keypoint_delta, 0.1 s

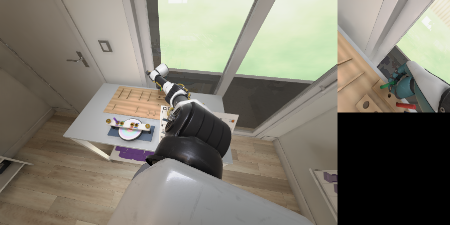R -70 630 778, -1 100 0, -10 0 99, 3, tips 16 36 124, 24 53 126, 6 54 125, -10 40 62, -21 40 56. Base. Head -67 53. Camera 1549, 0 80 60, 100 0 0

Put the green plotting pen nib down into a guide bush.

R498482499499500505500500496t501509497i498494498m500494498r500500497l500501498 B500500500 E500500
